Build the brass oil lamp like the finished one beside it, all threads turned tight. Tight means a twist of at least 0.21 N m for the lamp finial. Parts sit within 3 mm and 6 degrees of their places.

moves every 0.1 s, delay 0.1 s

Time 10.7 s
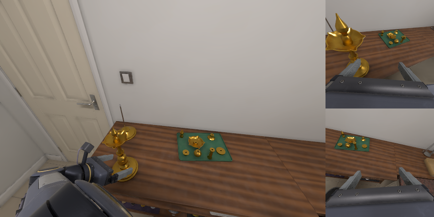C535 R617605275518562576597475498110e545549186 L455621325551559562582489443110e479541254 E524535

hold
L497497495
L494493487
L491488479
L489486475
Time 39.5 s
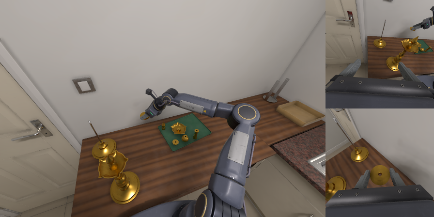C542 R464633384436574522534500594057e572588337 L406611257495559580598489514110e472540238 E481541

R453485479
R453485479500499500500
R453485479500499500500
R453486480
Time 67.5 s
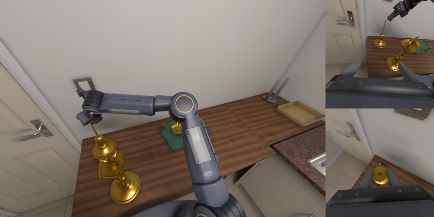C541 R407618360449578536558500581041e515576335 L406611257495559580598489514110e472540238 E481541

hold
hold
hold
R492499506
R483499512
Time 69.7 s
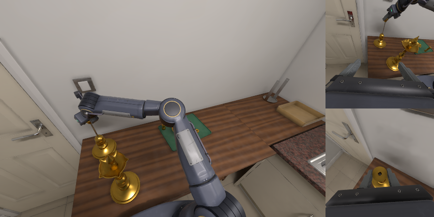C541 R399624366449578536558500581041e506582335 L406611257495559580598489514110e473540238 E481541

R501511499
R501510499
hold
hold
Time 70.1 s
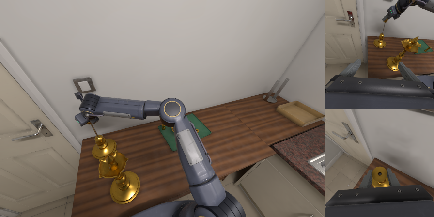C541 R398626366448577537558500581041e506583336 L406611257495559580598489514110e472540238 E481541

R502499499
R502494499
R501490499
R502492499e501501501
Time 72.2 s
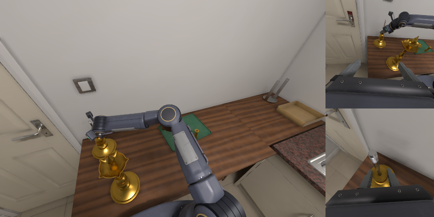C541 R399656366449578537558500581041e505595340 L406611257495559580598489514110e472540238 E481541

hold
hold
R501500499500500500517
hold
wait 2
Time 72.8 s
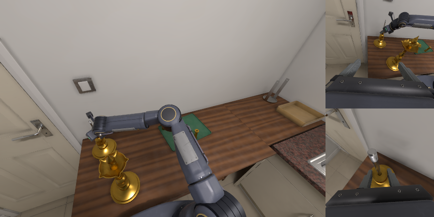C541 R399656366449578536558500581055e506595340 L406611257495559580598489514110e472540238 E481541

hold
hold
R505492496
R514481491
R525472488500502500500
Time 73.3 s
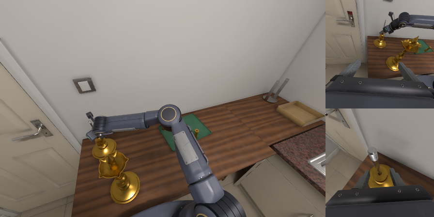C541 R400654365449578536558500581058e508592340 L406611257495559580598489514110e472540238 E481541

R536468486500503500500
R544471488500505500500e539472499
R550479492500506500500e542475498
R554489497500508500497e543478496
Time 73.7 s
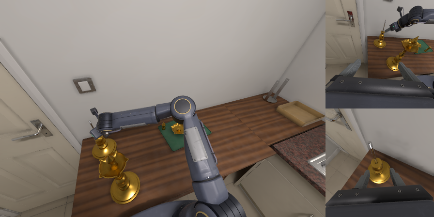C541 R413643360450578539562500579058e519582340 L406611257495559580598489514110e472540238 E481541

R556496501500509500500
R558500503500510500500
R558502504500510500500
R558502504500510499500
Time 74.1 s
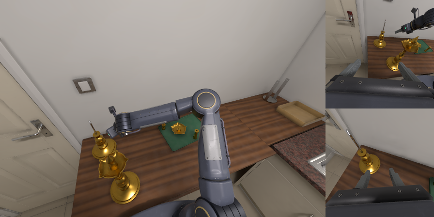C541 R440640360456577546572500569055e543571335 L406611257495559580598489514110e472540238 E481541

R556502504500509499500e540486484
R556503504500509500500e539488482
R556504505500510500497e537487478
R555505506500510500500e533487476
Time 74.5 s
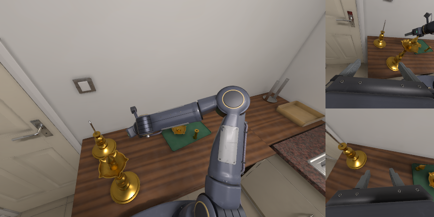C541 R464642363463577552581500558055e559565327 L406611257495559580598489514110e472540238 E481541

R556507508501510500500e532488475
R555509510501510500500e529490475
R555511511500510499500e525492476
R553512511500509499500e522494478
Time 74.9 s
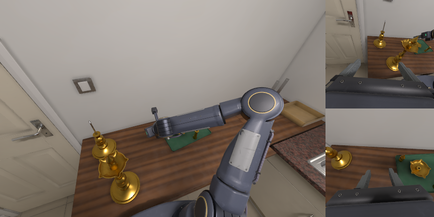C541 R488645367471577557589500545052e572560316 L406611257495559580598489514110e472540238 E481541

R553514513500510500500e520497481
R552516515500510500500e518501485
R550517515500509500500e517504489
R550518516501509500497
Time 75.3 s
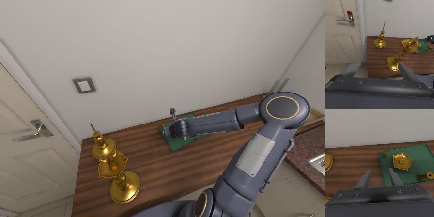C541 R508651372478577560594500534052e578560311 L406611257495559580598489514110e472540238 E481541

R549519517501510500500
R549519517500510500500
R548519517500509500500
R550519518501510500500
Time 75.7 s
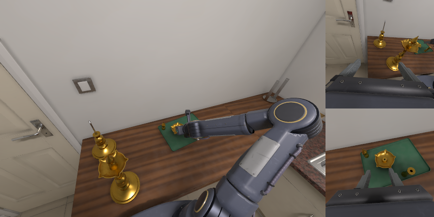C541 R532660380488577563598500519049e587564308 L406611257495559580598489514110e472540238 E481541

R550519518501510500500e520519499
R544517515501509500500
R534513511500507500500
R523509507500505499500
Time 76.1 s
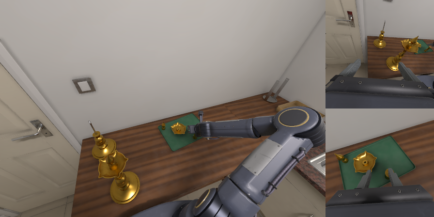C541 R551668387496576565600501505049e594571307 L406611257495559580598489514110e472540238 E481541

R510503503
hold
hold
R499499499
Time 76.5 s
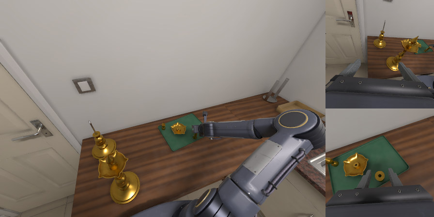C541 R556670389499576565600500502049e594572307 L406611257495559580598489514110e472540238 E481541

hold
hold
R498499499
hold
R498499499
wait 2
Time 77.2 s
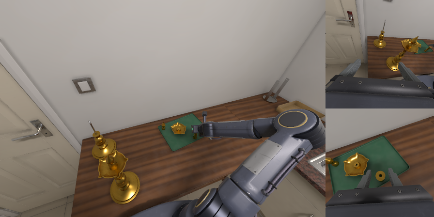C541 R555670389499576565600500502049e594572308 L406611257495559580598489514110e472540238 E481541

R500511499
R500524499
R500530499
R500526500
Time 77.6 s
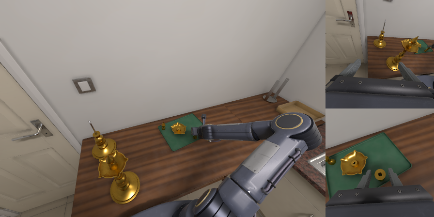C541 R556677389499576565600500502049e597578310 L406611257495559580598489514110e472540238 E481541

R500521499
R499514499
R499507499
hold
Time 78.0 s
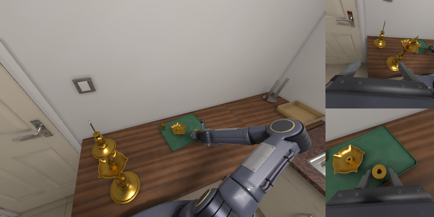C541 R555685389499576565600500502049e600588313 L406611257495559580598489514110e472540238 E481541

hold
R500499499500500501460
R500499499500500501460
R500499499500500500460
R499499499500500500460
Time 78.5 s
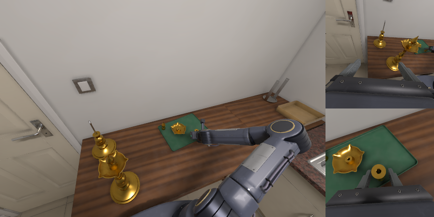C541 R556685389498576565600501502035e601588313 L406611257495559580598489514110e472540238 E481541

R499499499500500500472
hold
hold
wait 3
R497484498
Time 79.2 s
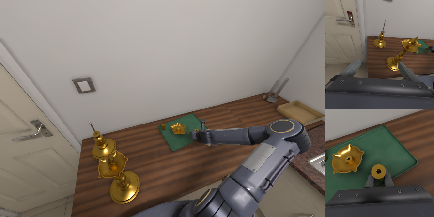C541 R556685389498576565600500502021e601588313 L406611257495559580598489514110e472540238 E481541

R492469497500499500500
R480461495501496499500
R467460492501494500500
R457466490500493500500e480474499
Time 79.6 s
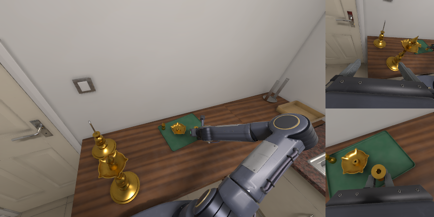C541 R550673387496576565600500506021e594574310 L406611257495559580598489514110e472540238 E481541

R452474489500492500500
R450479489500492500500
R448478488500492500500
R448478488500491500500
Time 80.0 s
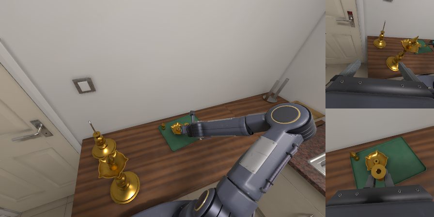C541 R529663383489576564599500517021e585568313 L406611257495559580598489514110e472540238 E481541

R449479488500491500500e482493509
R450479488501492500500
R449478487501492500500
R449478487500491500500
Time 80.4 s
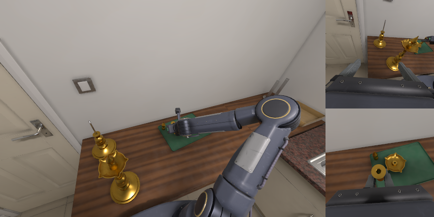C541 R508654378481576562596500529021e577565317 L406611257495559580598489514110e472540238 E481541

R448478487500491500500
R449478488500492501500e479501514
R449479488500492501500e479503515
R450479488500491500500e476502514
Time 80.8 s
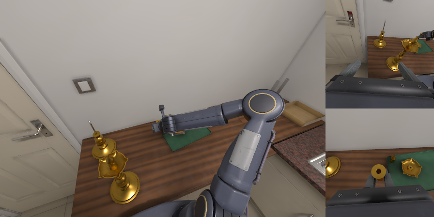C541 R488646374474576560592500540021e570564321 L406611257495559580598489514110e472540238 E481541

R449478487501491500500e473502514
R450478487501492501500e473503513
R450478487500492501500
R450479487500491500500
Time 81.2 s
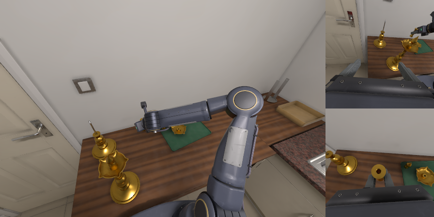C541 R464636369466576556585500552021e556565329 L406611257495559580598489514110e472540238 E481541

R450478487500491500500
R451479487500492501500
R451478487501492501500e465507509
R451479487501492500500e464509508
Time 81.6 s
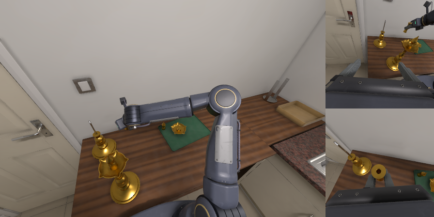C541 R442628363459576551578500563021e541567333 L406611257495559580598489514110e472540238 E481541

R451479488500492500500
R452479488500492501500
R453479487500492501500
R460482489501493501500
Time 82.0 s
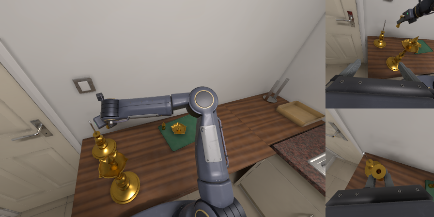C541 R421619359453576545570500571021e524571334 L406611257495559580598489514110e472540238 E481541

R470486492501495500500
R486491496501497500500
R497496498
R502498499500500501500
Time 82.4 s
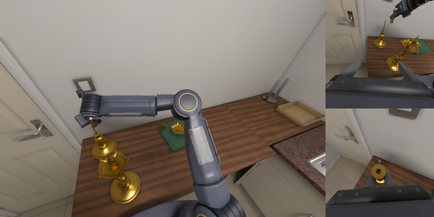C541 R410615356451576543565499576021e517572333 L406611257495559580598489514110e473540238 E481541

hold
R500499500
R494499505
R487499511
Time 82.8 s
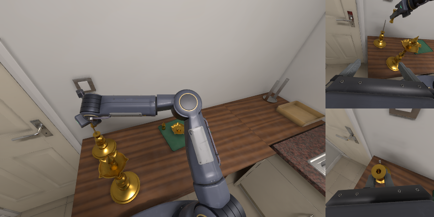C541 R410615356451576543565500576021e516572333 L406611257495559580598489514110e472540238 E481541

R481499517
R479499519
R482499516
R488500511
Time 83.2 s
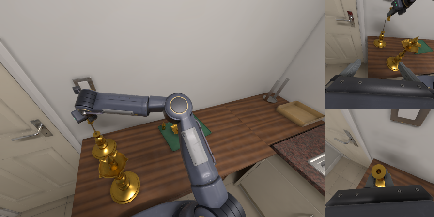C541 R401615364451576542565500576021e507577333 L406611257495559580598489514110e473540238 E481541

R494501506
R498502502
R499504500
R500506499
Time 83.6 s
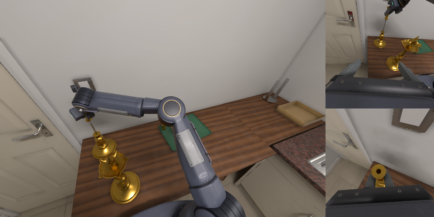C541 R398616366451576543565500576021e505579332 L406611257495559580598489514110e472540238 E481541

R501514499
R502520499
R502515499
hold
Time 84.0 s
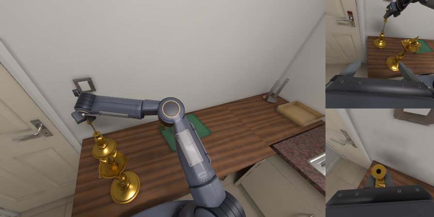C541 R398622366450576543565500576021e505581334 L406611257495559580598489514110e472540238 E481541

hold
hold
R502500499
R502495499
R502492500
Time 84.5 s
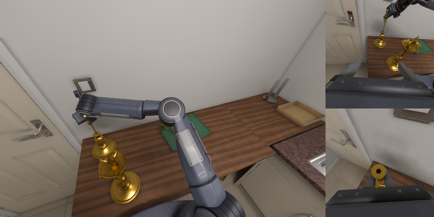C541 R398622367450576543565500576021e505581334 L406611257495559580598489514110e472540238 E481541

R502492499
R502501499
R501510499
R502509499
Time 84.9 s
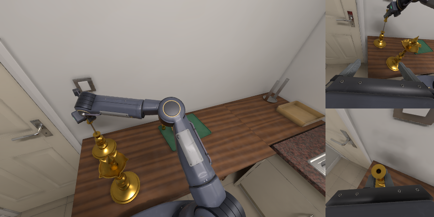C541 R398621367450576543565500576021e505580334 L406611257495559580598489514110e472540238 E481541

R502505499
hold
hold
R501499499
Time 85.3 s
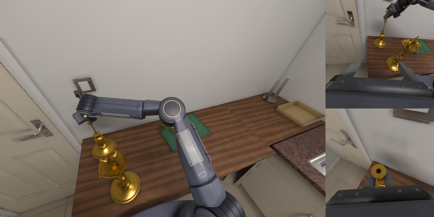C541 R398622367449575543565500576021e506581334 L406611257495559580598489514110e472540238 E481541

R501494499
R501491499
R501492499
R501502499
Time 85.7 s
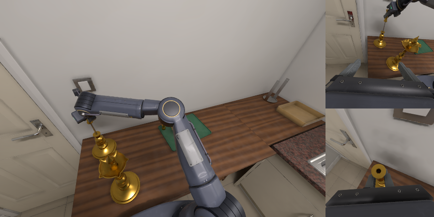C541 R398620367451576542565500576021e505580333 L406611257495559580598489514110e472540238 E481541

R501511499
R501510499
hold
hold
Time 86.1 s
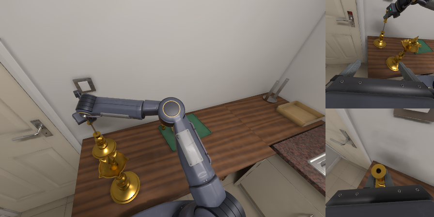C541 R398622367450575543565500576021e505581334 L406611257495559580598489514110e472540238 E481541

R502499500
R502494500
R501491500
hold
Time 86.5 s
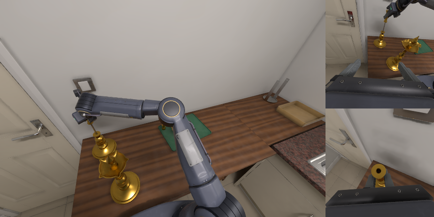C541 R398621367451576542565500576021e505580333 L406611257495559580598489514110e473540238 E481541

R502502499
R501511499
R501509500
R502505499
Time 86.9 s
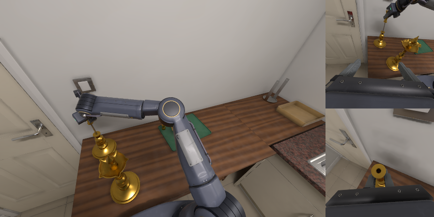C541 R398622367450575543565500576021e505581334 L406611257495559580598489514110e472540238 E481541

hold
hold
R501499499
R501494499
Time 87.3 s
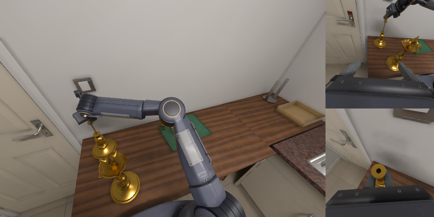C541 R398622367450575543565500576021e505581334 L406611257495559580598489514110e472540238 E481541

R501491499
hold
R501502498
R501510499e500507504
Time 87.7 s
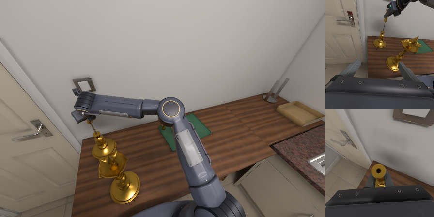C541 R398620367450576543565500576021e505580333 L406611257495559580598489514110e472540238 E481541

R501509499
hold
R501499499
hold
hold
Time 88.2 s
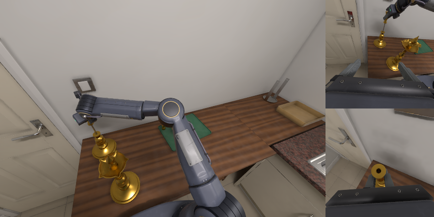C541 R398624367451576543565500576021e505582334 L406611257495559580598489514110e473540238 E481541

hold
R502498499
R503498499
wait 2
R502511499
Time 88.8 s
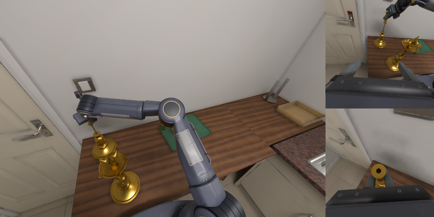C541 R398624367450576542565500576021e506582334 L406611257495559580598489514110e473540238 E481541

R502524499
R502533499
R502534499
R502532499
